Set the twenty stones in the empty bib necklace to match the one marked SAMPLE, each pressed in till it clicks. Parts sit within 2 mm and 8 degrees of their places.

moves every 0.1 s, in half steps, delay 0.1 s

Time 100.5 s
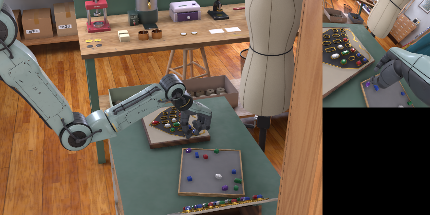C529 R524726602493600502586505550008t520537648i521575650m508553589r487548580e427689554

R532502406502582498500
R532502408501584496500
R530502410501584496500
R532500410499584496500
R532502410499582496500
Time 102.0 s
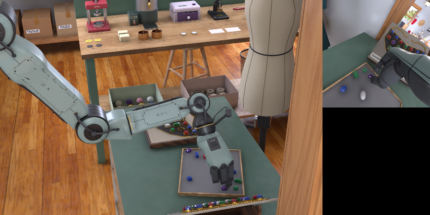C529 R545734545512599502527498404008t520537648i521575650m508553589r487548580e442681552

hold
R500506502500502500500
R501514504500506500500
R499518504
R499520504500502500500
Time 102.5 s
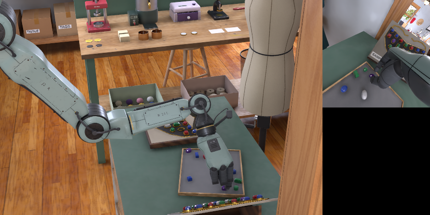C529 R545736545513599501524498403008t520537648i521575650m508553589r487548580e442681552

R498518502
R500514500
R500508500
R500504500
hold
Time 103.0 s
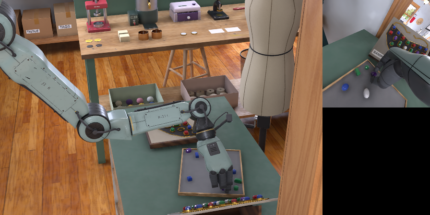C529 R545739546513599501524498403008t520537648i521575650m508553589r487548580e443681553

hold
Rt500502500i500499500
Rt500505500i500496500
hold
Ri500496500
Ri500498499m500500499r500500499
Rt500503499i500498499m500500497r500500497
Rm500500496
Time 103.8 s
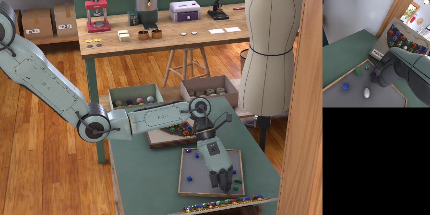C529 R545739546513599502524499403003t519540649i521572650m508552589r487548580e443681553

R500500498r500500497
R500496498m500500498r500501498
R500492500
R500490500m500500499
Ri500498500r500500499
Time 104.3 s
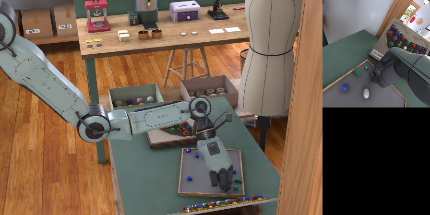C529 R545739546512599501524498403002t519541648i521571649m508553585r487549575e443681553

R500498500
hold
hold
R500488500
R499478504
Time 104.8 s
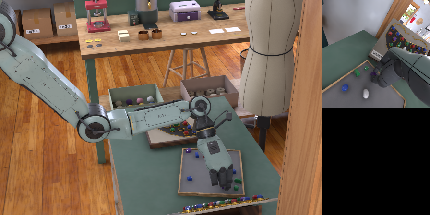C529 R545738546512599501524498403002t519541648i521571650m508553584r487549575e443681553

R489478527500502500500
R479482557
R469490588500504500500
R461498608500506500500
R456502615500506502500
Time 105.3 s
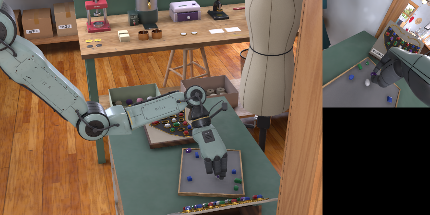C529 R541733557513599501522498402002t519541648i521571650m508553584r487549575e441681557

R457500617500506502500
R457500617500506502500
R457498617500504502500
R458490615500504502500
R458482615500506502500
